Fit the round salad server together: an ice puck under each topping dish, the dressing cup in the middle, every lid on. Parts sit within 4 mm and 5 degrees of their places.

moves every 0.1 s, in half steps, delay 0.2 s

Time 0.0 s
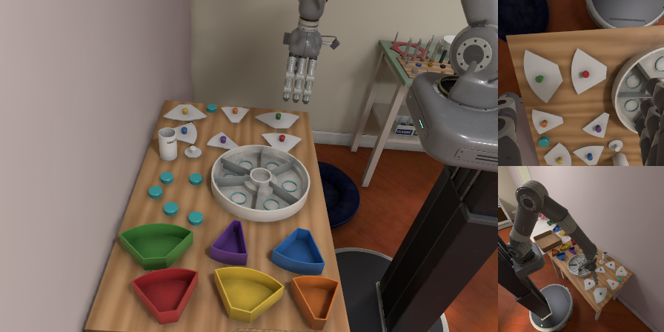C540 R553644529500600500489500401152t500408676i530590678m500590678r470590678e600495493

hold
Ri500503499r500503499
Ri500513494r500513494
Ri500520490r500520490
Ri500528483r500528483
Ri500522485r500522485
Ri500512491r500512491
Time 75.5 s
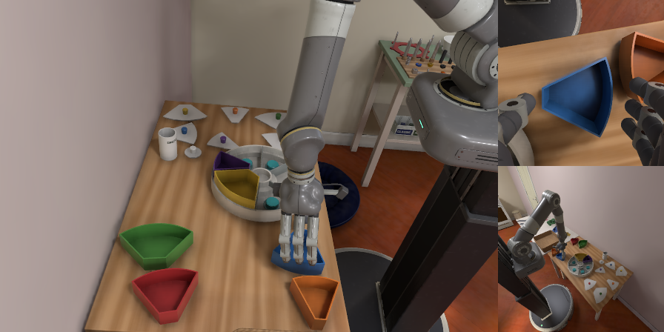C540 R553681403518597487477491403116t500429676i530569678m500569678r470569678e556519434

R500524500t500507500i500495500r500495500
R500530500i500495500m500494500r500495500
R500528500t500503500i500495500m500494500r500495500
R500522500t500497500i500495500m500494500r500495500
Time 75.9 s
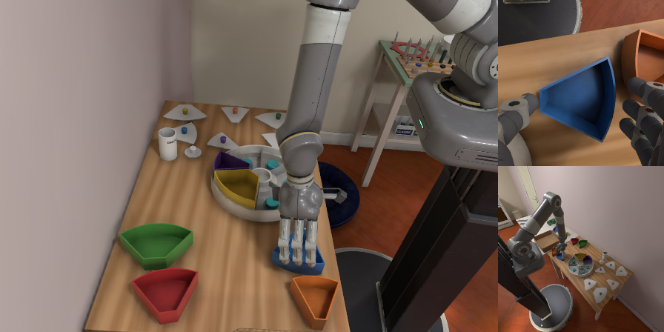C540 R553685402518597487477491403108t500434676i530565678m500565678r470565678e555522433

R500516500t500496500i500495500m500499500r500495500
R501512502i500495500r500495500
R501508502i500495500r500495500
Ri500499500r500495500
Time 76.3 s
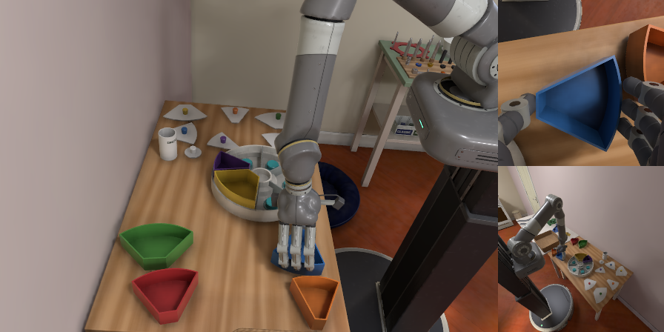C540 R553690402518597487477491403108t500432676i530560678m500563678r470560678e552526433

Rt500503500r500499500
Rt500508500i500498500m500497500r500499500
Rt500511500i500496500m500495500r500497500
Rt500512501i500494500m500494501r500495500
Rr500494500
Rt500512501i500492500m500493500r500493500
Rm500493500
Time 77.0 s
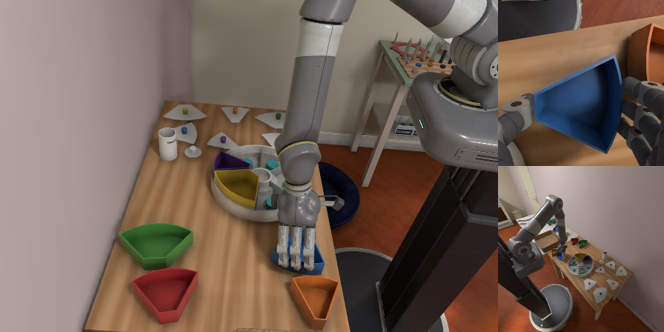C540 R553690402518597487477491403104t500433676i530558678m500561678r470557678e552527433

Rr500493500
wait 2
R500496500
R500490500
R499476504
R496460512500496500500
R486444534500486500500
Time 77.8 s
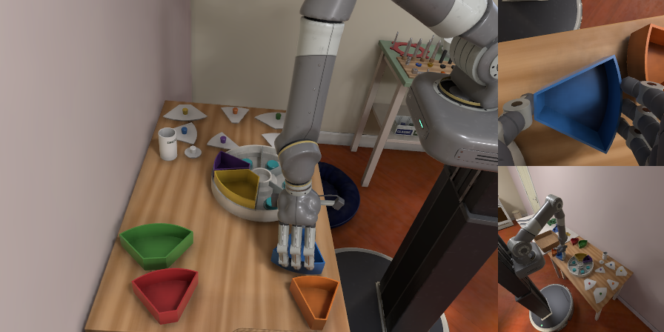C540 R553689402518597487477491403104t500433676i530558678m500561678r470557678e552526432

R478434558500478500500
R469436582499468498500e529452555
R462446600499460498500
R458462605500458500500
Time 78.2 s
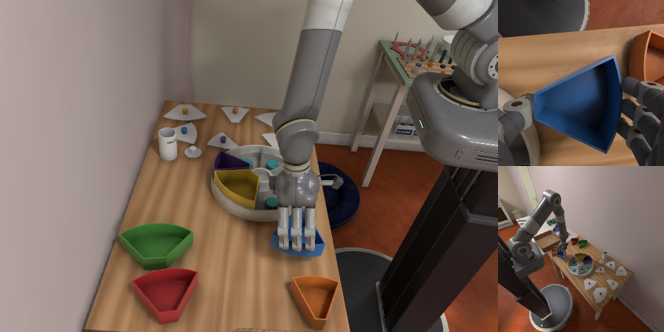C540 R550678410519598489487491401104t500433676i530558678m500561678r470557678e558516439

R458478605502458499500
R461492598502462499500
R469500582502468499500
R480502553502480499500
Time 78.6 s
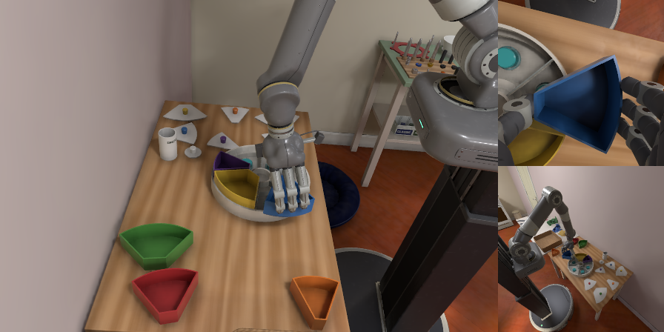C540 R541669433522597495519491402104t500433676i530557678m500561678r470557678e562511453

R489502525500490500500
R496502508
R499500503503500501500
hold
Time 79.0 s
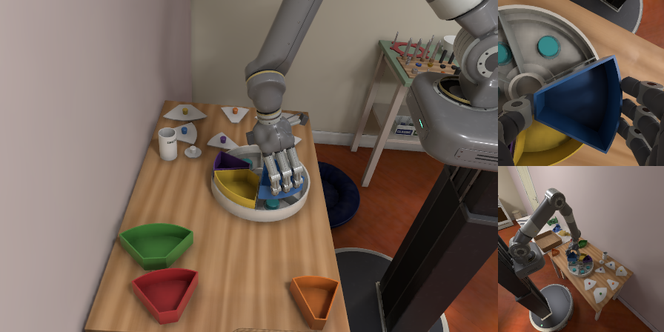C540 R537669446523597499535491407104t500433676i530557678m500561678r470557678e561512460

hold
R501508497
R501518497501500502500
R499528498
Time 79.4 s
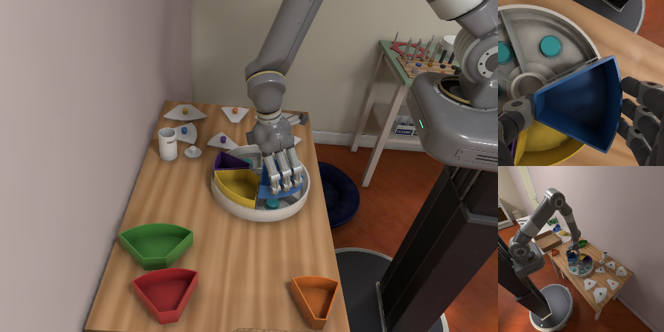C540 R536669446522597500535492407104t500433676i530557678m500561678r470557678e561512459

R499534498
R500536500
R500530500
R500526500
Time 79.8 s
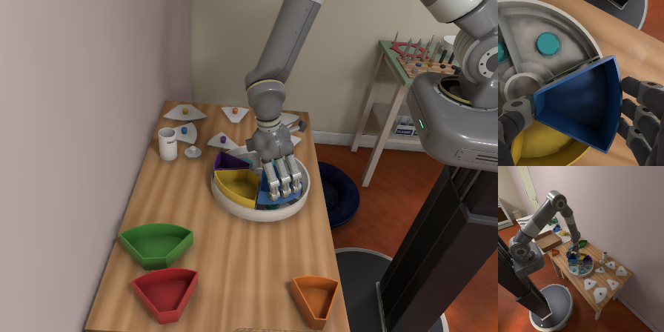C540 R537674446522598500535492407104t500433676i530557678m500561678r470557678e558517458

R500522500
R500518500
R500514500
R500510500
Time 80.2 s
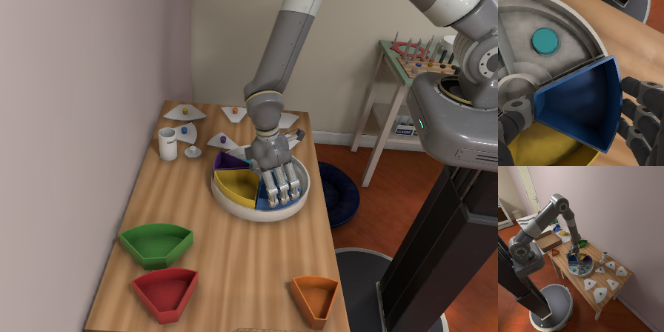C540 R536681446522598500535492407104t500433676i530557678m500561678r470557678e555522458

R500506500
hold
hold
Rt500509500i500495500m500496500r500495500
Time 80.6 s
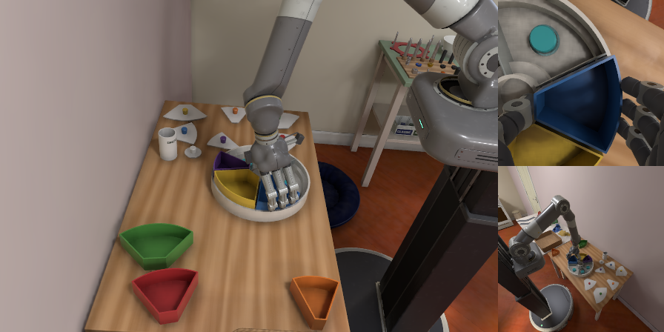C540 R536684446522598500536492407104t500433676i530557678m500561678r470557678e553524458

Rt500503500i500498500m500499500r500498500
Rt500499500i500501500m500501500r500501500
Rt500498500i500502500m500502500r500502500
Rt500497500i500504500m500504500r500504500
Rt500496500i500505500m500505500r500505500
Rt500497500i500507500r500508500
Rt500501500m500502500r500506500
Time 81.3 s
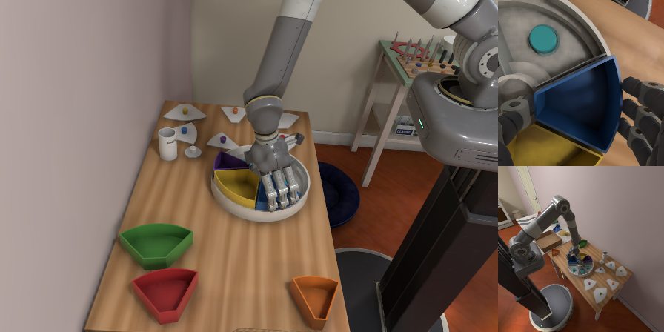C540 R536684446522598500535492407110t500430675i530560678m500563678r470560678e553524458

hold
hold
Rt500502500
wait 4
R500490500
R500476500
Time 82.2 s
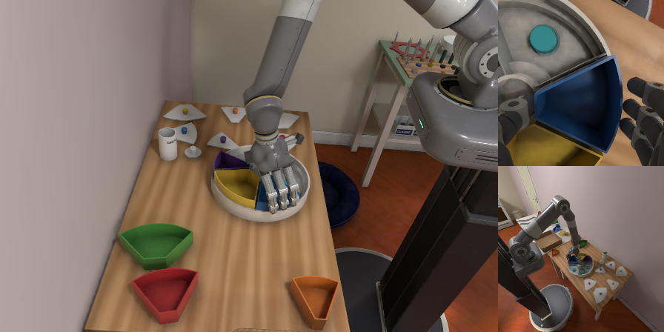C540 R536684446522598500535492407111t500431675i530566678m500566678r470566678e553524458

R500462500
R502456499t500497500i500503500m500503500r500503500
R502468493500508500500
R506488485504520501500
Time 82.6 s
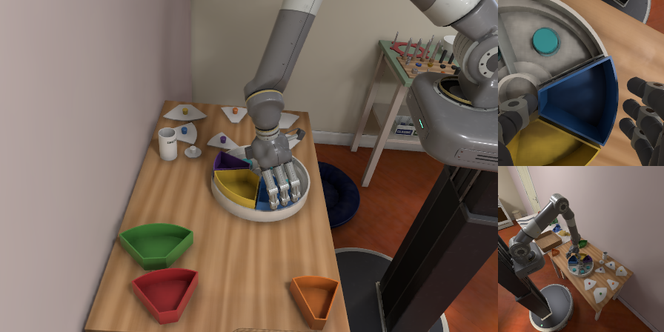C540 R536679446521598500535492407111t500431675i530566678m500566678r470566678e556520458

R510500467509540501500
R514500449512562504500
R521500438516578505500
R521500432516586505500e510488406
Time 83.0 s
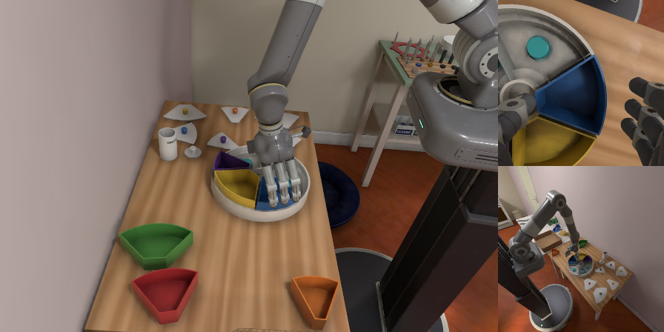C540 R538675442521598500519496402116t500429675i530569678m500568678r470569678e558516454

R522500429516588505500
R520498430515590506500
R523498431513590506500
R523500431512588504500
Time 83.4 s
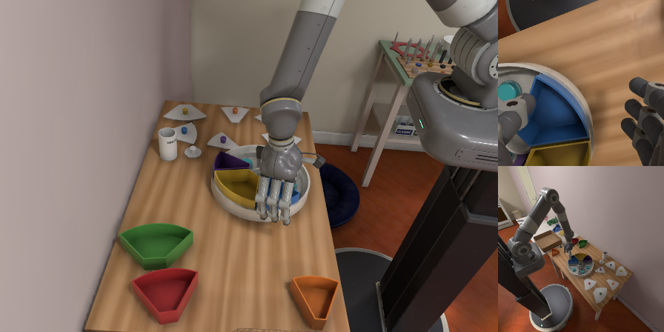C540 R542675427516599500456508411116t500429675i530569678m500569678r470569678e560513434

R523500431512588504500
R520500430510590505500
R522502429508590506500
R523506431508588506500
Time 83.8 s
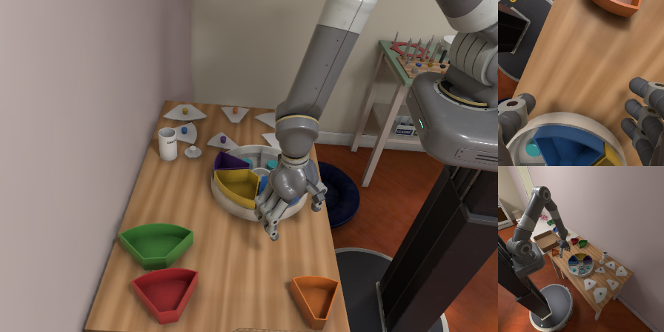C540 R547675411512599500408511462116t500429675i530569678m500569678r470569678e567512416

R521512432508588506500
R522514429508590506500
R523516431506590506500
R521518432504590507500e558526421
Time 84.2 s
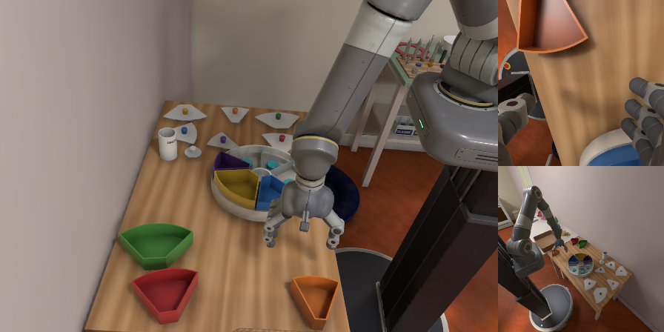C540 R551676398509600500403508522116t500429675i530569678m500569678r470569678e576513398

R521518432502590506500e566528421
R523516431502588506500e572530425
R520514436502580506500e571528436
R515510446502568506500e565528448
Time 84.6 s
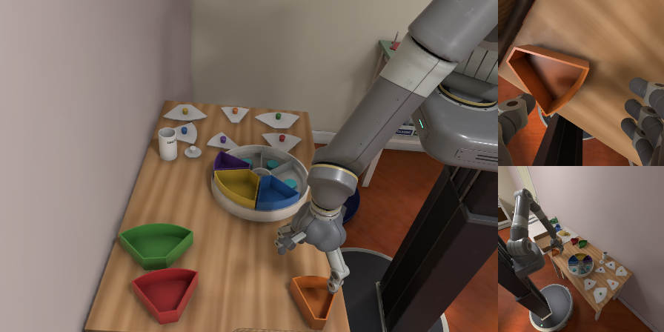C540 R556680380504600500448502586116t500429675i530569678m500569678r470569678e589519380

R511504465499546504500e545516470
R507502483499524503500e523506486
Re507502496
hold
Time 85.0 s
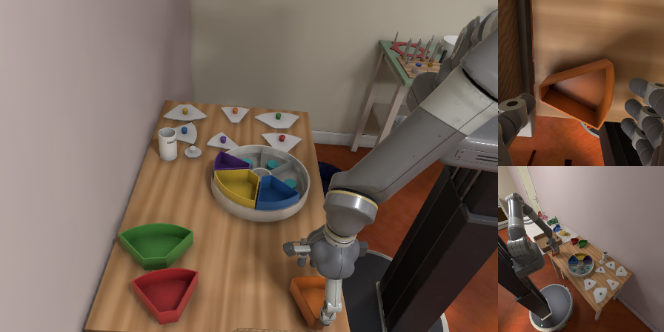C540 R560683368500600500497500600116t500429675i530569678m500569678r470569678e603525368

hold
R500498500500500500500
hold
hold
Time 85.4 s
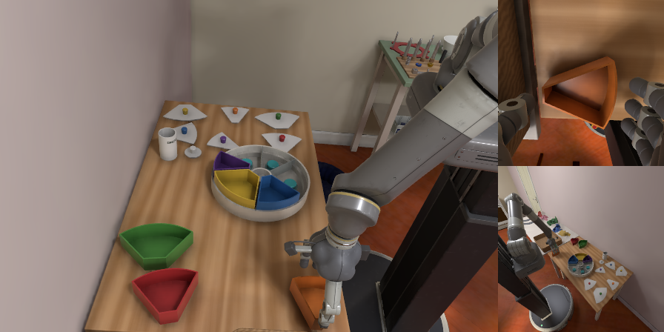C540 R560683368500600500501500600116t500429675i530569678m500569678r470569678e604525367

R500506500
R500514500t500507500i500495500m500496500r500496500
R500524500m500495500r500495500
R500530500i500494500m500495500r500495500
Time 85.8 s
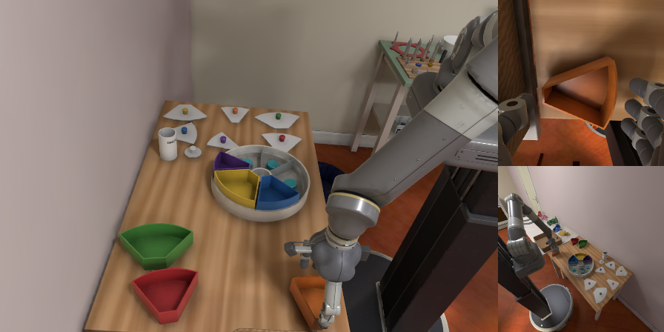C540 R560683367500600500501500600116t500429675i530569678m500569678r470569678e604525367

R500528500i500494500m500495500r500495500
R498522501t500497500i500494500m500495500r500495500
R501516502i500494500m500499500r500495500
R500510500i500494500r500495500
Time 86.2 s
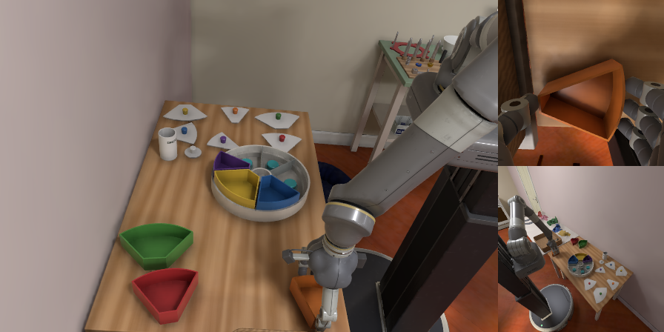C540 R560690367500600500501500600106t500434675i530561678m500564678r470563678e601530366

R500506500i500499500r500495500
Rr500495500
Rt500505500i500498500m500498500r500499500
Rt500509501i500496500m500497500r500498500
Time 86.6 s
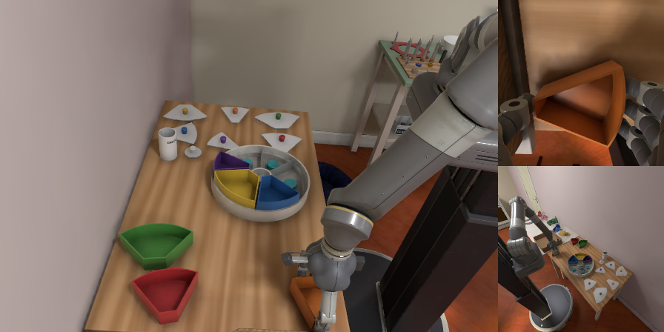C540 R560692367500600500501500600108t500431675i530558678m500563678r470558678e599532366

Rt500512501i500495500m500495500r500497500
R500500500t500512501i500494500m500495500r500495500
Rt500513501i500492501m500494501r500493501
hold
Rr500493500
Ri500493500
hold
R500500500
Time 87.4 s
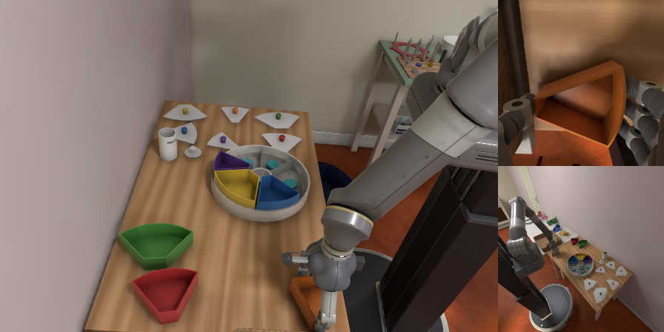C540 R560691367500600500501500600104t500434676i530557678m500561678r470557678e600532366

R500492500
R499478503
R498448513500502500500
R495422529500504500500
R490418563500506500500
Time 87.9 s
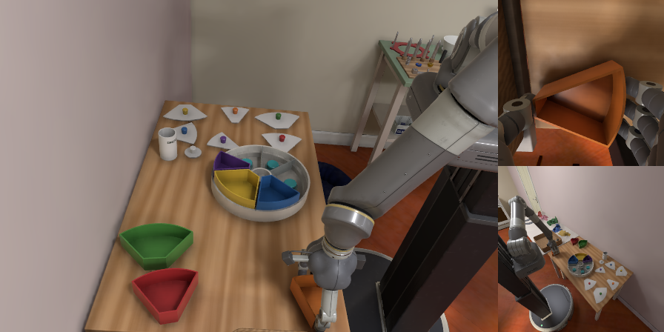C540 R560689368500600500501500600104t500434676i530557678m500561678r470557678e600530366

R484428594499510498500
R479454613501512497500
R477480620502512499500
R479494619500512500500
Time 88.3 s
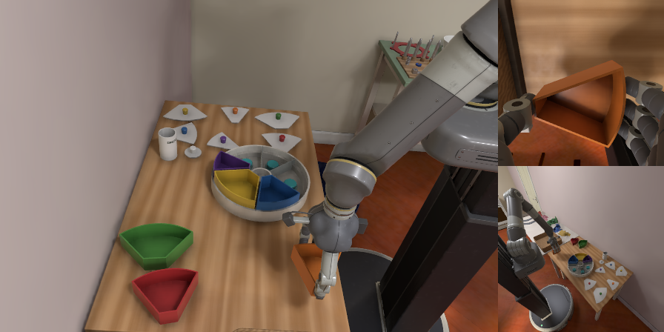C540 R558674378499600500505500600104t500434676i530557678m500561678r470557678e601515376

R480498621500514500500
R479500623502514499500e437496562
R478502622502512499500e440502560
R480500621502512499500e444506564
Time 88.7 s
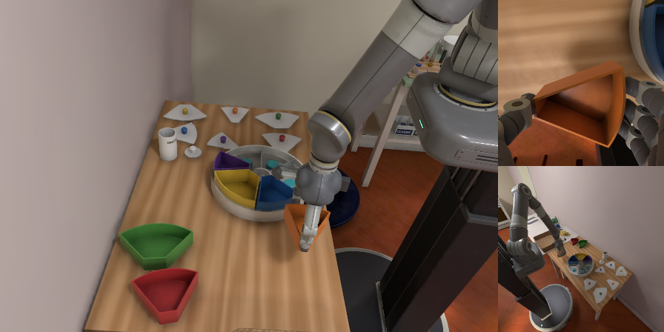C540 R553670404500600499515501599104t500434676i530557678m500561678r470557678e587509391

R480500621500514500500e447506567
R479500623500514500500
R478500622502512499500
R477498620502512499500
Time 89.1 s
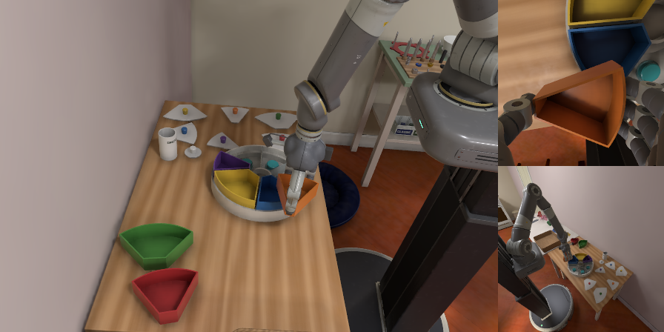C540 R549670431500600500525500597104t500434676i530557678m500561678r470557678e574510406

R479498619503514501500
R480500621501514502500
R481504618500512500500
R483518605502510499500
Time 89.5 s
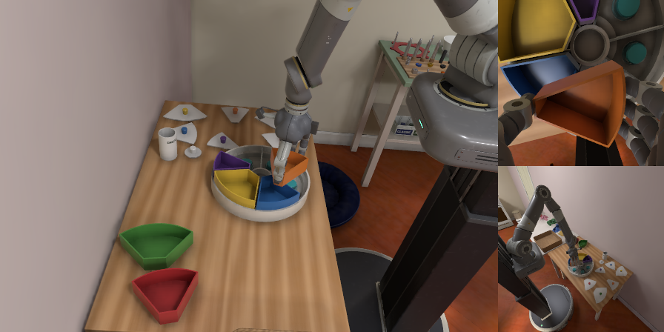C540 R543670462500600500536500593104t500434676i530557678m500561678r470557678e564513422

R485532581503510501500
R489534548
R496526520
R499514504
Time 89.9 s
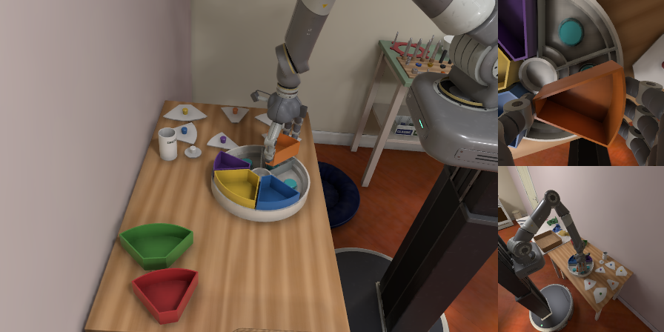C540 R539674485500600500544500590104t500434676i530557678m500561678r470557678e555520436

hold
R499500498500500500500
hold
R500498500
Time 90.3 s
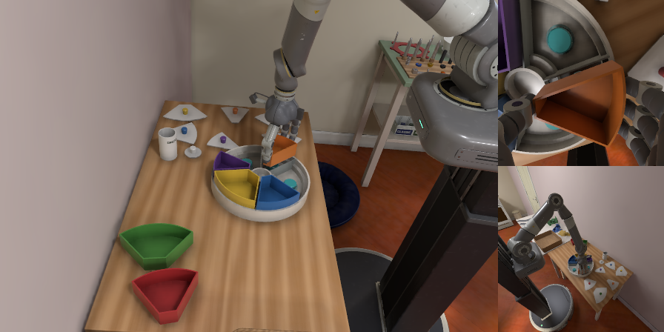C540 R539678488500600500544500590104t500434676i530557678m500561678r470557678e553523439

R500500500
R500506500
R501512502498502501500
R501516502e491516503
R500518500e489518499
R499518498e493514504
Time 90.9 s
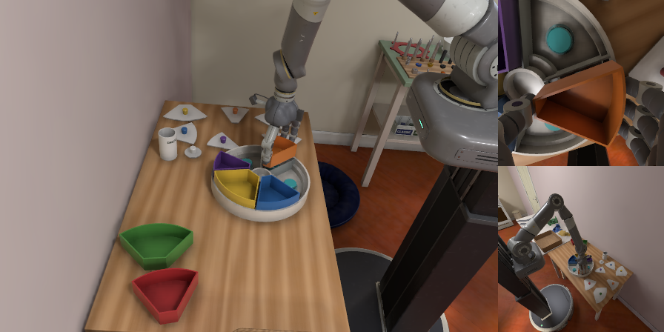C540 R539679488500600500545500589104t500434676i530557678m500561678r470557678e552524440

R500516500e494512506
R501514502e495510504
R500512500e495508504
R500508500e497506503
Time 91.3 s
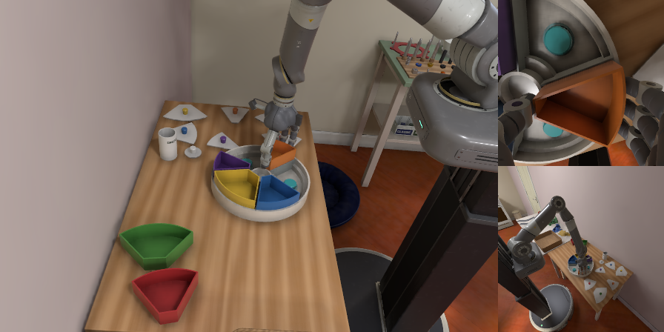C540 R539683488500600500545501589104t500434676i530557678m500561678r470557678e550528441

R500504500e499502503
hold
hold
hold
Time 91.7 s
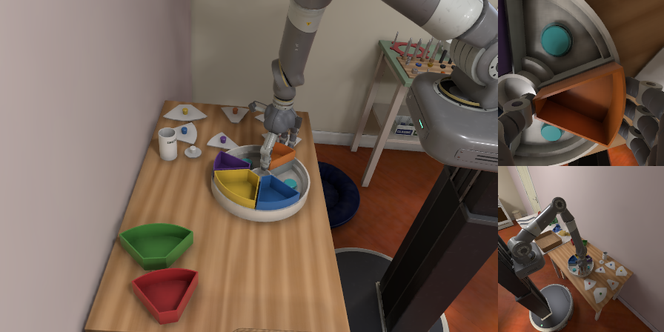C540 R539685488500600500545500589104t500434676i530557678m500561678r470557678e549530442

Rt500506500i500497500m500498500r500497500
Rt500501500i500500501m500500501r500500501
Rt500498500i500501500m500502500r500502500
Rt500497500i500503500m500503500r500503500
Rt500496500i500504500m500504500r500504500
Rt500496500i500507500m500504500r500507500
Rt500499500m500502500
Rt500501500
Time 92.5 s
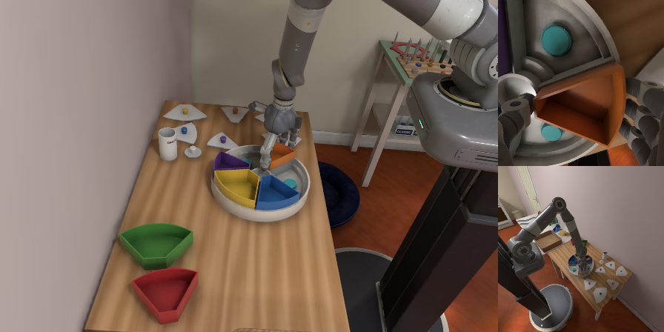C540 R539685488500600500545500589109t500431676i530559678m500563679r470560678e549530441

Rt500502500
Rt500502500
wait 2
R500490500
R500476500
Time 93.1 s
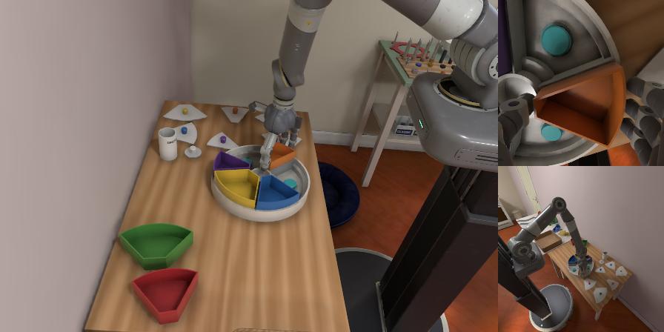C540 R539685488499600500545501589111t500431676i530565679m500566679r470566678e549530442

R499456498
R499442496t500497501i500504500m500504500r500503500
R488454483500496500500
R472476467499492498500t500498500
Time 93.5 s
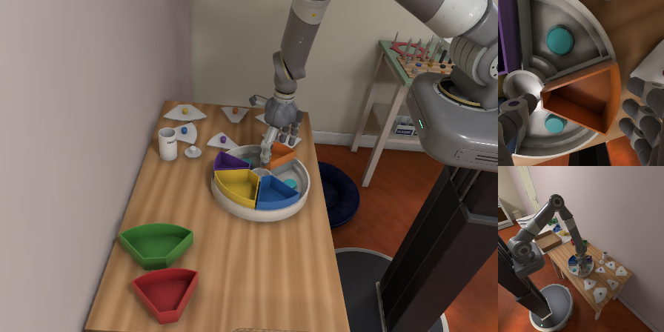C540 R539678488499600500545501589111t500431676i530565679m500566679r470566678e552525440

R452492445501490497500
R437500426502486499500
R429502416500484500500
R427500415500484500500
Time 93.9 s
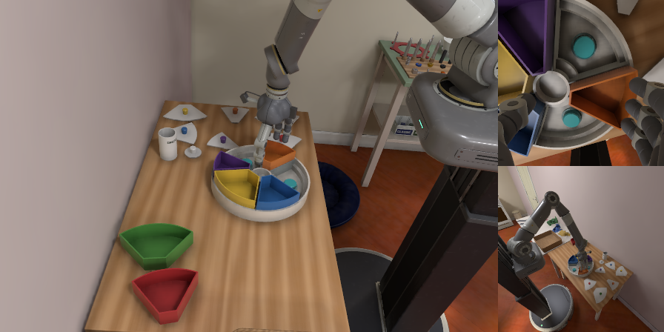C540 R531673478500600500539500592117t500429676i530569679m500569679r470569678e555521431

R427500415500482500500
R429500414498482501500
R429500414498484501500
R427500415500484500500
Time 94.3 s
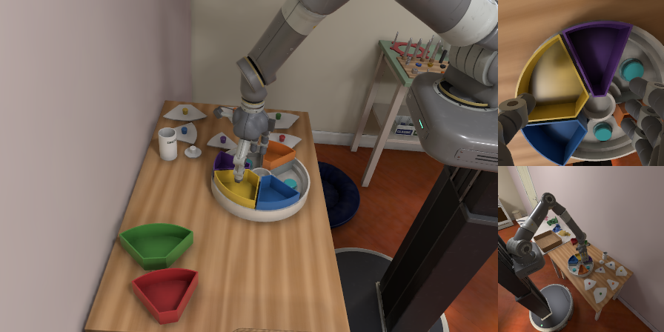C540 R514673459500600500526500596117t500429676i530569679m500569679r470569678e557526416

R427500415501484502500
R427500415499484503500e501538460
R427502415498484501500
R427506415500482500500
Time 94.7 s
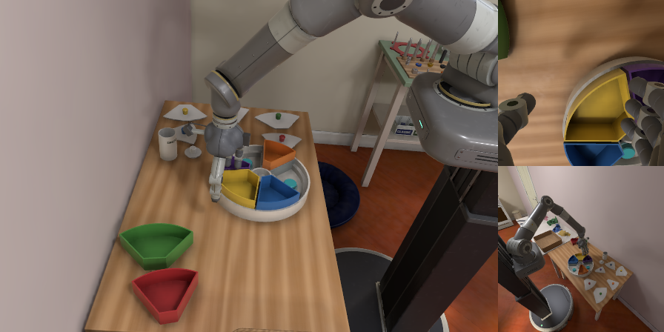C540 R498673440500600500514500599117t500429676i530569679m500569679r470569678e558532406

R427512415501482502500
R427518415499484503500
R429526416498484501500
R430530418498484501500
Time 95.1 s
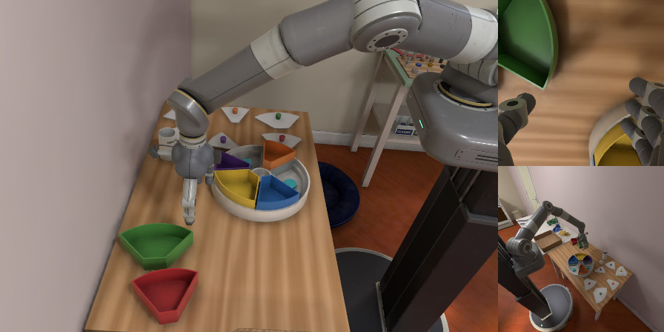C540 R481675421500600501501499600117t500429676i530569679m500569679r470569678e557544399

R435528427499486503500
R445524438499488503500
R466514461499492503500
R483506482
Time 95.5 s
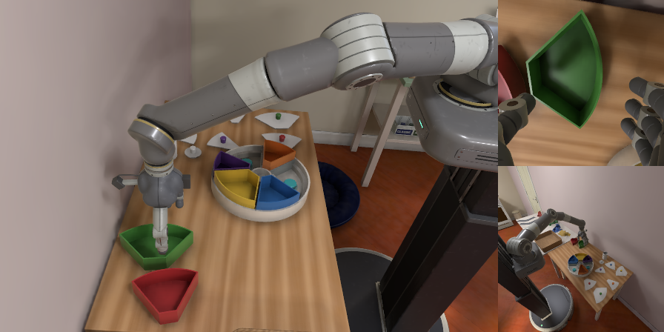C540 R468680405501600501490499600117t500429676i530569679m500569679r470569678e552561399

R492502496
R497500499
R500500500498500501500
hold
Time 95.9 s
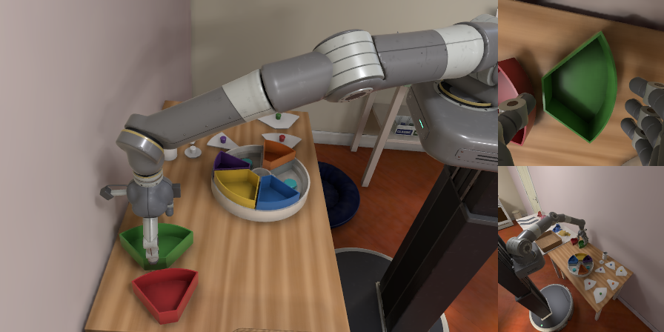C540 R463683399500600501487499599117t500429676i530569679m500569679r470569678e551568400

hold
R498506501
R498514501t500506500i500497500m500498500r500496500
R501524502500498500500t500507500m500497500
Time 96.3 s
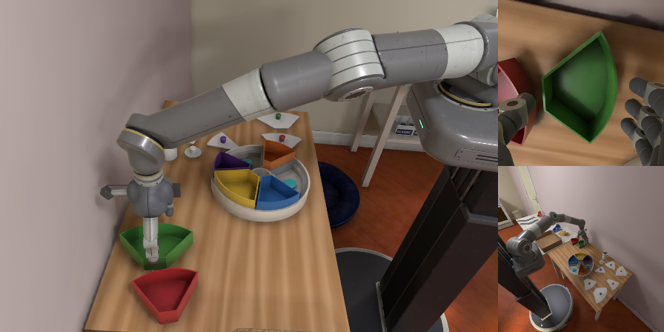C540 R463683399500600500487500599117t500429676i530569679m500569679r470569678e551568401

R501528502i500496500r500496500
R500528500t500503500i500496500m500497500r500496500
R500524500t500497501m500497500r500495500
R501520502t500496501i500496500m500497500
